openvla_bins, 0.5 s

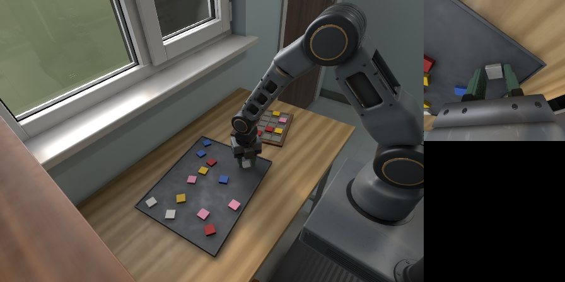R 123 72 879, 9 74 67, 98 -18 6, 37. Base. Camera 689, -9 -74 -67

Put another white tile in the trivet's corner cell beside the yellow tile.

129 133 132 128 128 128 68 128 128 128
